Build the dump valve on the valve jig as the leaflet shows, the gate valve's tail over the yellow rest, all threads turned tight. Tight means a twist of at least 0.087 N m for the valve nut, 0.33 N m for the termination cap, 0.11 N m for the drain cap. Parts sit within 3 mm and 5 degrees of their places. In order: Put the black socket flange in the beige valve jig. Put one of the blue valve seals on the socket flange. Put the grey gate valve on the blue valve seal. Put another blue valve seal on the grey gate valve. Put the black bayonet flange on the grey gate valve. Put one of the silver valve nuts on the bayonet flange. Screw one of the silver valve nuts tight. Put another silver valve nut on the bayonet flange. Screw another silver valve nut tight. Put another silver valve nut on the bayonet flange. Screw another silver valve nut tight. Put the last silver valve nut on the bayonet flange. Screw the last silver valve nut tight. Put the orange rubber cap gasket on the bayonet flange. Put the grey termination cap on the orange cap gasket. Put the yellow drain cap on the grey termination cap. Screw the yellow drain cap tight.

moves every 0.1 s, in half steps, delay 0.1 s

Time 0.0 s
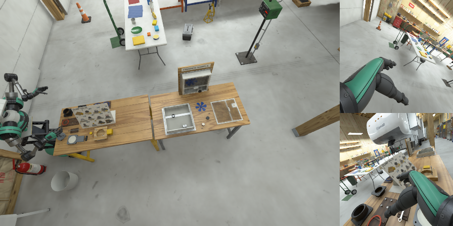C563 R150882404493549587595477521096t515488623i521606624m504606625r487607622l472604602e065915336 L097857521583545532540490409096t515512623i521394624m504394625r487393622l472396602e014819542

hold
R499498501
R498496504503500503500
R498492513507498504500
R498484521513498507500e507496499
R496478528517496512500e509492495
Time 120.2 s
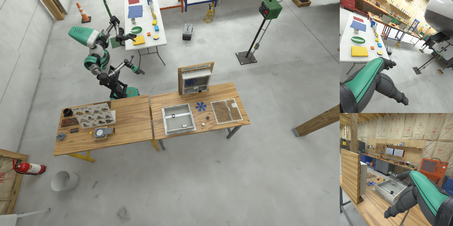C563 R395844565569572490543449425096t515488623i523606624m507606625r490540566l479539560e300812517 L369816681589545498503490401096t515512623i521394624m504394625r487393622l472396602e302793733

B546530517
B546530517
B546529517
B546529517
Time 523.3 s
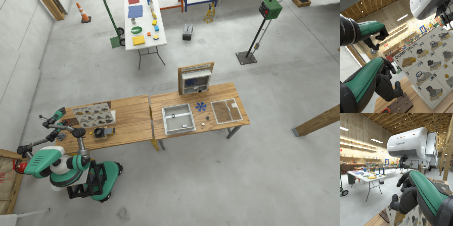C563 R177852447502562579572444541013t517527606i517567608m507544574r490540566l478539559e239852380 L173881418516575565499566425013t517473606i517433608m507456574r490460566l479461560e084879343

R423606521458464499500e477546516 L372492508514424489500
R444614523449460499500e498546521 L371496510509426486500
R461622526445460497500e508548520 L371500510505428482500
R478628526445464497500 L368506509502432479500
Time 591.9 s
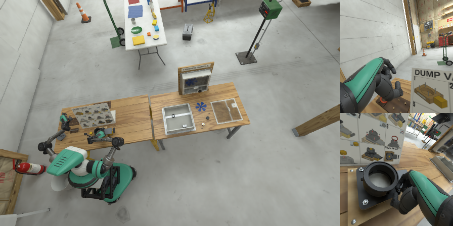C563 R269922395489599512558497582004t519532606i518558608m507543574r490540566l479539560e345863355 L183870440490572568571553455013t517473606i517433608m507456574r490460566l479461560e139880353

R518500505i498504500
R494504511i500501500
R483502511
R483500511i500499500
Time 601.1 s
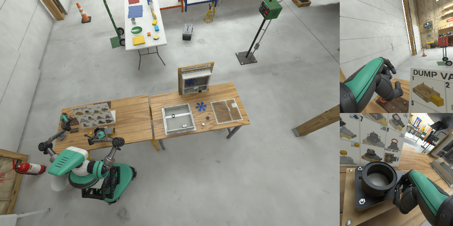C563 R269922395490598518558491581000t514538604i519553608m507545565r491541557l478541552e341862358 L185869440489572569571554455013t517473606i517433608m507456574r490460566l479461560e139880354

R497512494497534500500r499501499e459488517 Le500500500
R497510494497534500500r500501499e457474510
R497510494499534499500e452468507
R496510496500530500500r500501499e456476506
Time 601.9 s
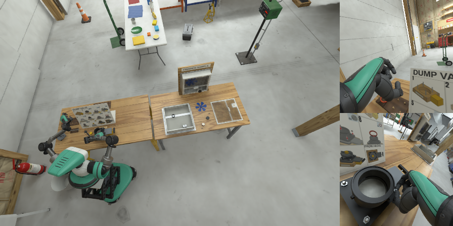C563 R269922394497598520583491555000t517539604i519553608m507545563r490543556l477542551e330855360 L185869439489572569571554455013t517473606i517433608m507456574r490460566l479461560e139880354

hold
R494510503499500501500
R499500501500500500500
hold
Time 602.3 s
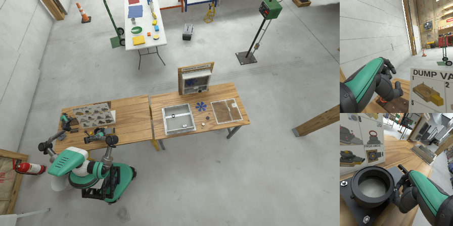C563 R269922394498598520583491555000t517539605i519553608m507545563r490543556l477542551e330855360 L185869439489572569571554455013t517473606i517433608m507456574r490460566l479461560e139880354

hold
Rt503515491i504484489
R500500500500500500500
hold
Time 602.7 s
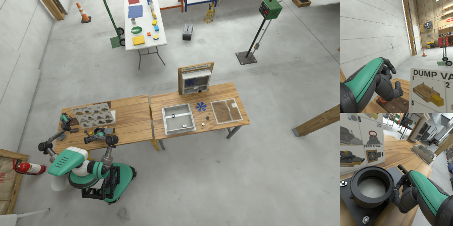C563 R270922394498598520583490555000t517539605i519552608m507545563r490543556l477542551e330855360 L185869439489572569571554455013t517473606i517433608m507456574r490460566l479461560e139880354

hold
Ri504484488
Ri504484489m499500500
R494506503499500501500t502511494i503490493m499499502r500500502l501499502
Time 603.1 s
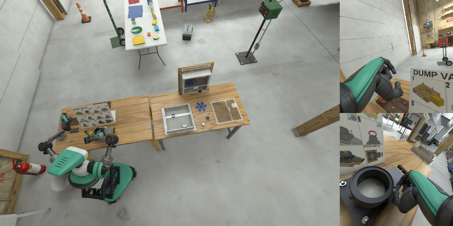C563 R270922394498598520583490555000t518539606i519551608m507545563r490543556l477542551e330855360 L185869439489572569571554455013t517473606i517433608m507456574r490460566l479461560e139880354

R490510504t500501500i500502498m499499506r500498506l501499504e490494501
R489510505t500494501i499510500m499499510r500496507l502497506e489490500
Rt500491502i499511500m499500509r500497507l501498506
R493508510499500501500t500490503r500500505l501499505
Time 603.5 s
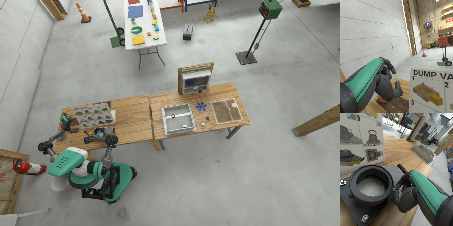C563 R269922393498598520583491555000t518540605i519555607m506543568r490540561l478540555e329853359 L185869439489572569571554455013t517473606i517433608m507456574r490460566l479461560e140880354

Rt500494502
Ri499500500m500500501
hold
Rt500500501
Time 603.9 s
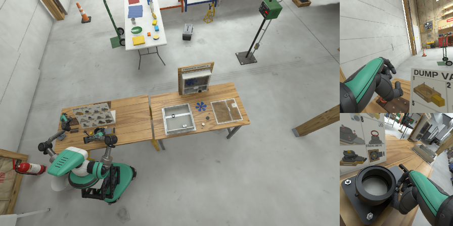C563 R268922394497598519583492555008t517531605i518564608m506544574r490540566l479539559e328853359 L184869439489572569571554455013t517473606i517433608m507456574r490460566l479461560e139880354

hold
hold
Rt500500501
hold
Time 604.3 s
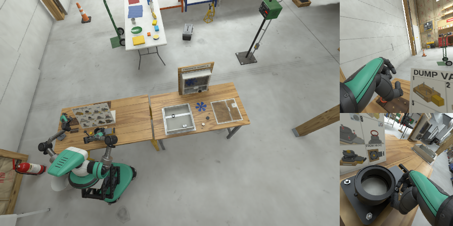C563 R268922394497598519583492555007t517531605i518563608m506543574r490540566l479539560e329853359 L184869439489572569571554455013t517473606i517433608m507456574r490460566l479461560e139880354

hold
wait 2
R506510506500480500500
R508510509500456500500
R510510510501430499500
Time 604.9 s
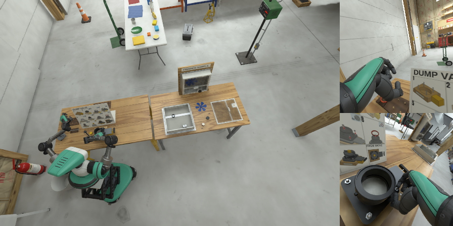C563 R268922394495598519577492563006t517532604i518563607m506543574r490540566l479539560e333853358 L184869439489572569571554455013t517473606i517433608m507456574r490460566l479461560e139880354

R508510512501414499500e590510456
R507510510501420499500e585512453
R507510510501440499500
R504510507500466500500
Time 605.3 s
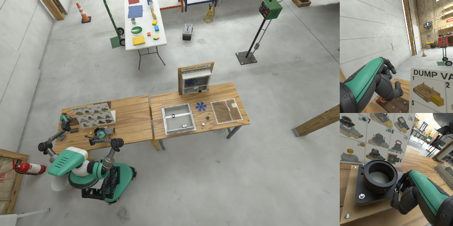C563 R269922395487598515539491592006t518532604i518562607m506543574r490540566l479539560e346855351 L185869439489572569571554455013t517473606i517433608m507456574r490460566l479461560e139880354

hold
hold
hold
hold
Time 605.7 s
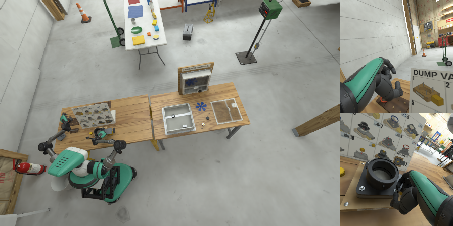C563 R269922395485598513525491596006t517532604i518562607m506543574r490540566l479539560e351856348 L185869439489572569571554455013t517473606i517433608m507456574r490460566l479461560e139880354

R498510504499500499500t500503502i500496500
R497510506
Rt500503502i500496501
R500510503497500500500t500502502i500495501
Rt500502502i500495500
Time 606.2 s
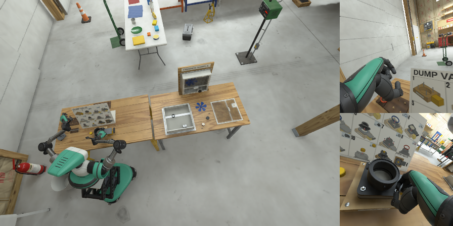C563 R268922395486598513525491597001t517534605i518558608m506543574r490540566l479539560e351856348 L184869439489572569571554455013t517473606i517433608m507456574r490460566l479461560e139880354

Rt500497501i501495500
R501512504t500498501
R500512503500500500500t500505498i501494496m500500499r500500499l500500499
Rt501513495i502490493m500500497r500500497l501500497
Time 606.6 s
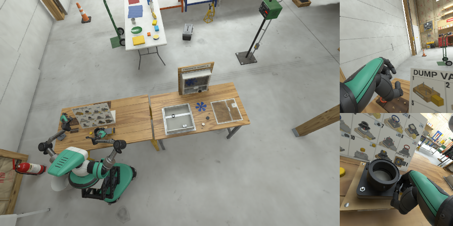C563 R269922396485598512524492597001t518533605i519553608m506544575r490540566l479539559e351856348 L185869439489572569571554455013t517473606i517433608m507456574r490460566l479461560e139880354

Rt502518492i503486490
Rm500500497r500500497
Ri503486491m500500497r499500497l501501497
Rm500500497
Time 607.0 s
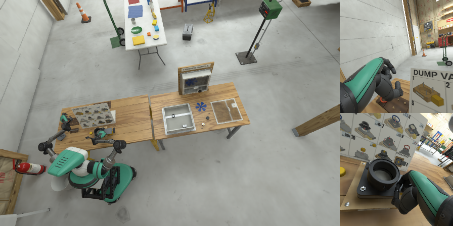C563 R269922396486598512524492597000t517536605i519552607m507544571r491540563l479539557e351856348 L185869439489572569571554455013t517473606i517433608m507456574r490460566l479461560e139880354

Rt503516492m500500497r500500497
Rm500500497r500500497l500500498
R501512501500508500500i503485490m500500497l500500498
R501512499501522501500m500500497r500501497
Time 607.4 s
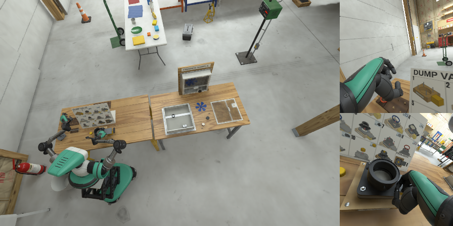C563 R269922396486598512525491597000t516536605i519552607m507544568r490540559l479540554e351856348 L185869439489572569571554455013t517473606i517433608m507456574r490460566l479461560e139880354

R501512499500532503500m499500497l500501498
R500512497499534501500
R500512497500534500500t504517491m500500497r499501499e460494524
R500512497500536500500l500501499e456490523
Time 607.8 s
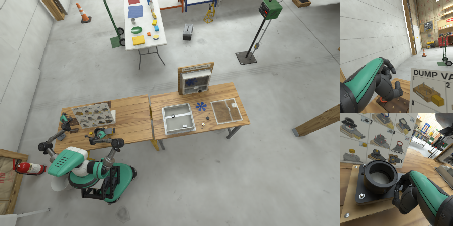C563 R269922395488598516544491589000t515537605i519552608m506545565r491541557l478541552e346855351 L185869439489572569571554455013t517473606i517433608m507456574r490460566l479461560e139880354

R500512497500536500500i503484489r499502499
R500512497499534499500
R500512497499534499500
R500512497500534500500
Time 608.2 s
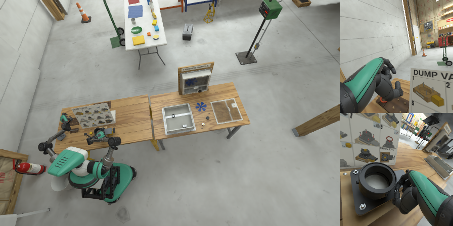C563 R269922395493598518565491576000t515537605i519553608m507545563r490543556l477542551e338853355 L185869439489572569571554455013t517473606i517433608m507456574r490460566l479461560e139880354

R499512499499534501500
R499512499499534501500
R499512499500528500500
hold
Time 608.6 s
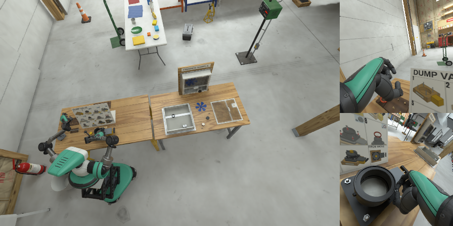C563 R269922395497598519581491558000t514537605i519553608m507545563r490543556l477542551e331854359 L185869439489572569571554455013t517473606i517433608m507456574r490460566l479461560e139880354

R500512500
hold
hold
hold
R501500501
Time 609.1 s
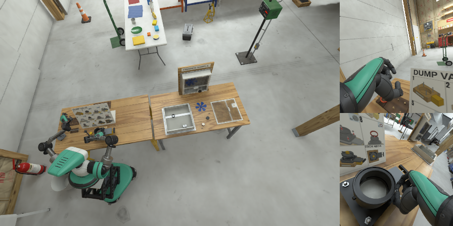C563 R269922395497598520583491555000t514537605i519553608m507545563r490543556l477542551e329854360 L185869439489572569571554455013t517473606i517433608m507456574r490460566l479461560e139880354

hold
Ri503484488
Rt506518490
R499504501
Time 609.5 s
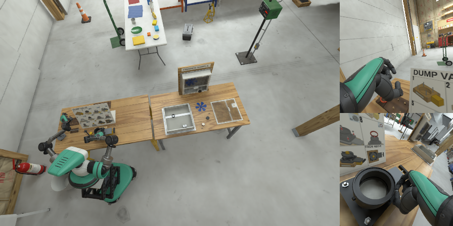C563 R269921395498598519583491555000t514537606i519552608m507545563r490543556l477542551e330854359 L185869439489572569571554455013t517473606i517433608m507456574r490460566l479461560e139880354

R500500500i503484488
hold
hold
hold
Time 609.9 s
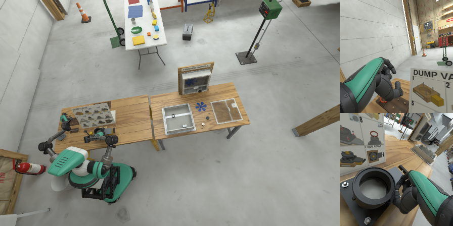C563 R269921395498598519583491555000t515537606i519552608m507545563r490543556l477542551e330854359 L185869440489572569571554455013t517473606i517433608m507456574r490460566l479461560e139880354

R500500500500500500500
Rt505518489
hold
hold
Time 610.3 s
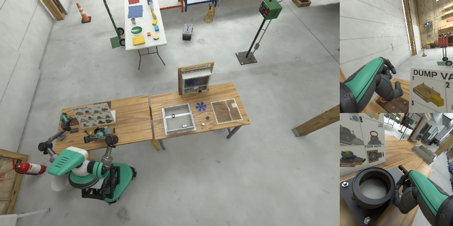C563 R269921395498598519583491556000t515537606i519552608m507545563r490543556l477542551e330854359 L185869440489572569571554455013t517473606i517433608m507456574r490460566l479461560e139880354

R500502500t503513492i502488492
R499510501t501504498i501496498
R499516501500502500500t500499499i500501500l499500500
R499516501t500498500i500501500
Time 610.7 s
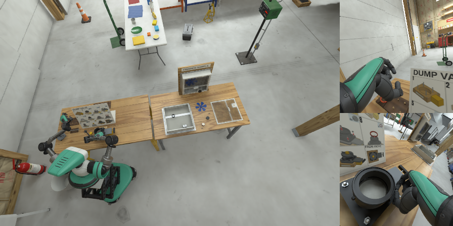C563 R269921395498598520583491555000t515537606i520552608m507545563r490543556l477542551e330854359 L185869439489572569571554455013t517473606i517433608m507456574r490460566l479461560e139880354

Rt500497501i499502501
Rt501495502i499506500m500499502r500499502l501499502
Rt502492503i499509500m500499506r500499505l502498505
Rt502494503i499507500m499499508r500499505l502498505
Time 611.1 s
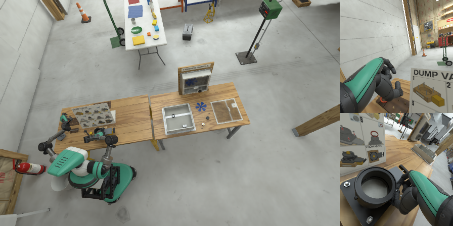C563 R268922395497598520583491555002t516534605i519557608m507544564r490543557l476541552e329855360 L184869439489572569571554455013t517473606i517433608m507456574r490460566l479461560e139880354

R503512500500500500500t501497502m499499507r500499505l502499506
Rt500500501m500500506r500499505
Rr500499504l501500503
R506512503t500500501m500501502r500499503
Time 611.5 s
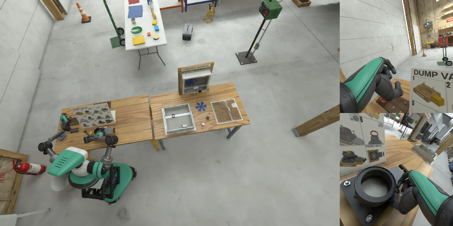C563 R268922395497598520583492555007t518531604i518563608m506543572r490541564l478539558e329855360 L184869439489572569571554455013t517473606i517433608m507456574r490460566l479461560e139880354

Ri500498500
Rt500502501i500496499m500500498r500500499l501500499
Ri500496498m500500497r500500497l501501497
Rt500502501m500500497
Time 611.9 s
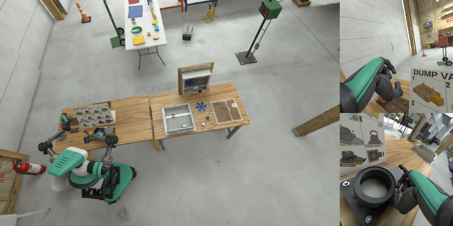C563 R269922395497598520583492555003t518533604i518560607m507543572r490540564l478539558e329855360 L185869439489572569571554455013t517473606i517433608m507456574r490460566l479461560e139880354

Ri499500500m500500497r500500497
Rt499497503i499503501m500500503r500500503l500499503
Ri499503502
Rt499496503
Rl501500501
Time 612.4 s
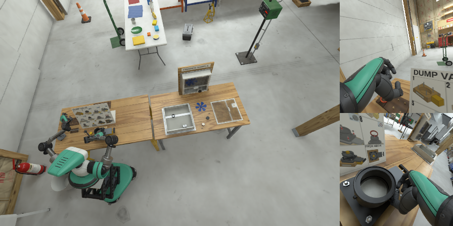C563 R268922395497598520583491555005t518533604i518562607m507543573r490540565l478539559e329855360 L184869439489572569571554455013t517473606i517433608m507456574r490460566l479461560e139880354

R503512503499496499500i500501500
R504512504499478499500t500499502
R507512504499454499500
R508512506499428499500e576502467
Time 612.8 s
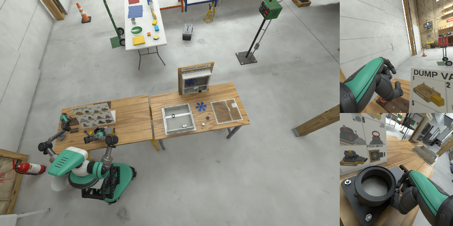C563 R268922395495598519577491563006t518532604i518563608m507543574r490540566l479539560e334855358 L184869439489572569571554455013t517473606i517433608m507456574r490460566l479461560e139880354

R508512506499414499500e592508454
R508512506501422499500e582518455
R507512507501442499500e565518463
R504512507500468500500
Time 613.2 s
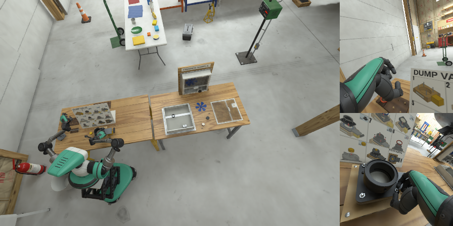C563 R269922395488598514538491592006t518532605i518563607m507543574r490540566l479539560e347856351 L185869439489572569571554455013t517473606i517433608m507456574r490460566l479461560e139880354

hold
R503512506
hold
Rt499502502i500497501
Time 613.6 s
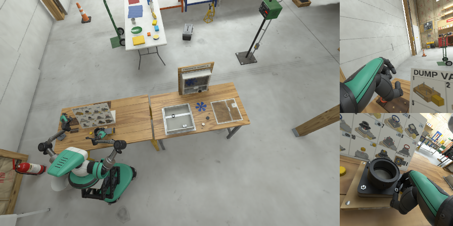C563 R269922395486598513525491597007t518531605i518563607m507543574r490540566l479539560e351857348 L185869439489572569571554455013t517473606i517433608m507456574r490460566l479461560e139880353

R503512509t499504502i500496501
R504514510i500495500
Ri500495500
R503514506i501495500
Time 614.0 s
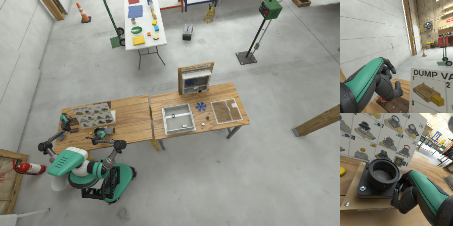C563 R269922395486598513525491597001t518534605i518558608m507543574r490540566l479539560e351857348 L184869439489572569571554455013t517473606i517433608m507456574r490460566l479461560e139880353

Rt500502501i501495500
Rt500502501i501495500
Rt500503501i500496500
Rt500503500i500497499l500500499
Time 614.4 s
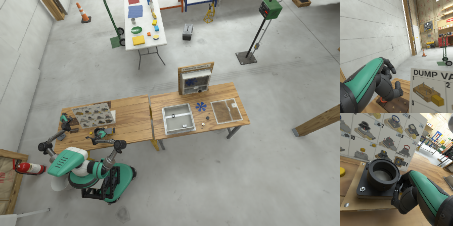C563 R269922396486598512525491597000t518535605i519553608m507544574r490540566l479539560e351857348 L185869439489572569571554455013t517473606i517433608m507456574r490460566l479461560e139880354

Rt500505499i500496498m500500498r500500498l500500498
Rt500506498i501495497m500500497r500500497l500500497
hold
Rt500506498i501495497m499500497r500500497l501501498
Rt501507498i501494497m500500497r500501498l501501498
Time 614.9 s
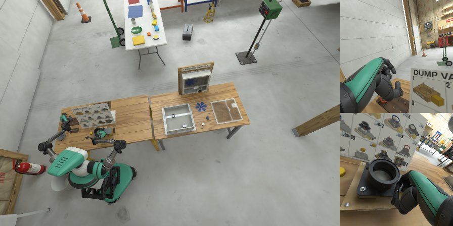C563 R269922396486598512525491597000t517536605i519552607m507545572r490540563l478539557e351857348 L185869439489572569571554455013t517473606i517433608m507456574r490460566l479461560e139880353

Rm500500497r500501498
R500502503500500500500t501508497i501493496r500501498
Rt501509497i501492496m500499498l500500499
Rt502509496i502492495m500499498
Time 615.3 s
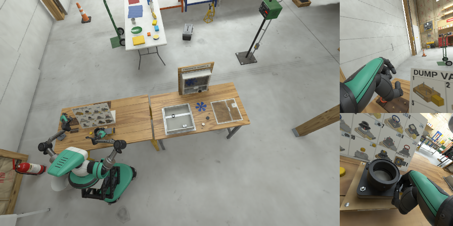C563 R269922396486598512524492597000t517536605i519552607m507545569r490541561l479540555e351857348 L185869439489572569571554455013t517473606i517433608m507456574r490460566l479461560e139880353

Rt502511496i502491495m499500498r499501499l500500499
R500500500500500500500t502511495i502491494
Rt502512495i502490494m499500499r500501499l501500499
Rt502513494i502489493m500500499r500500499
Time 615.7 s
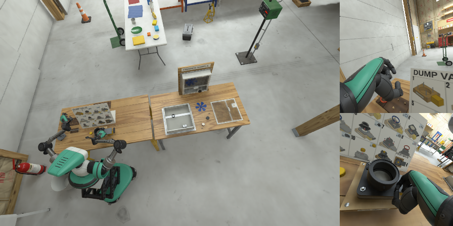C563 R269921396486598512524491597000t516536606i519551608m506544567r490542560l478540554e351857348 L185869440489572569571554455013t517473606i517433608m507456574r490460566l479461560e139880354

Rl501501499
Rt503511495i502491494r500500499l500501499
R501510501t501504498i500496497
R503516503500502500500t500499500i500500499m500500501r500500501l500499501
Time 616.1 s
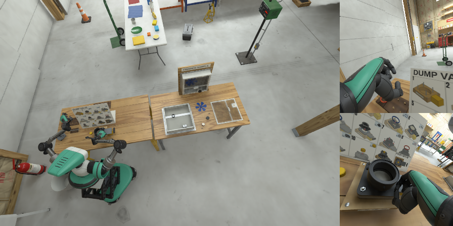C563 R268921396486598512524491597000t516537606i519552608m506544566r490542559l478541553e351857348 L185869439489572569571554455013t517473606i517433608m507456574r490460566l479461560e139880353

R504518504t500498500i500501500r500500501l500499501
Rt500498501i500502501
Rt500497501i499503501
Rt501494501i499508500m500499502r500499502l501500502
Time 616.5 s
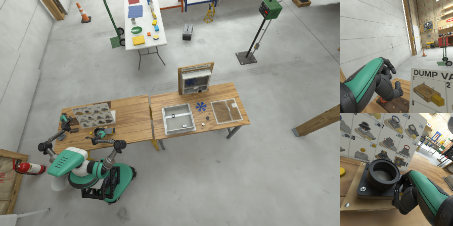C563 R268922396486598513525491597000t516534605i519555608m507544567r490542560l478540554e351857348 L184869439489572569571554455013t517473606i517433608m507456574r490460566l479461560e139880353

Rt501493503i499509500m500499504r500499504l501499503
Rt501496502m500499505r500499505l501499504
Rt501499502m500500505l501499503
Rt501499502r500499503l501500503
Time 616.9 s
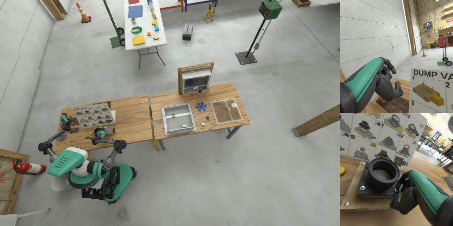C563 R269922395486598513525491596009t517529605i518563607m507543571r490541564l478539558e351857348 L185869439489572569571554455013t517473606i517433608m507456574r490460566l479461560e139880353

Rt501499502i500499500
Rt501502501i500496499m500500499r500500499l500501500
Rt501504500i501495498m500500497r500500497l500500497
Rt501504500i501495498
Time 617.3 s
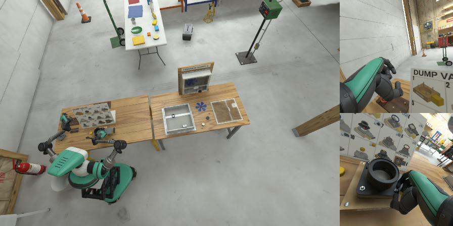C563 R269922395486598513525491596005t517531604i519560607m507543572r490540564l478540559e351857348 L185869439489572569571554455013t517473606i517433608m507456574r490460566l479461560e139880353

Rt501505500m500500497r500500497l501500497
R501510504t501503502i500499500m500500497r500500497l501501498
Rt500498503i499505503m499500504r500500503l501500503
Rt500497504
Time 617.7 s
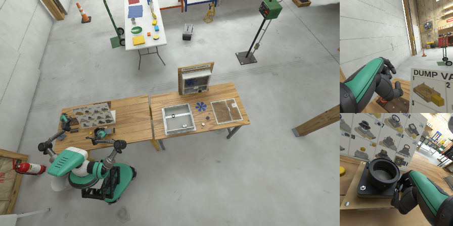C563 R269922395486598513525491597001t518535603i519557606m507543569r491540561l479540556e351857348 L185869439489572569571554455013t517473606i517433608m507456574r490460566l479461560e139880353

Ri499504502
Ri499502501l500500501
Ri499501500
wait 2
R503514506499500501500
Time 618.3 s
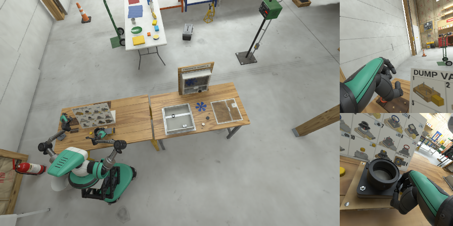C563 R269922395486598513525491596006t518532605i518563608m506543574r491540566l479539560e351857348 L185869439489572569571554455013t517473606i517433608m507456574r490460566l479461560e139880353

hold
hold
hold
R500516506t499500502i500499500
Rt499504501i500495500
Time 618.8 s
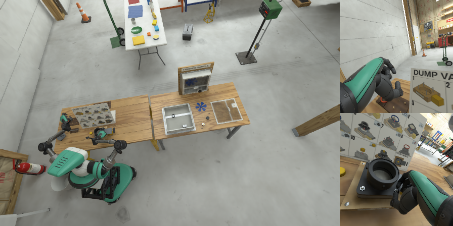C563 R269922395485598512525492597006t518532605i518563608m506543574r491540566l479539560e352858348 L185869439489572569571554455013t517473606i517433608m507456574r490460566l479461560e139880353

Rt499504502
Ri499500500
Rt500500501i500498499
Rt500506497i501493496m500500498r499501498l500500498
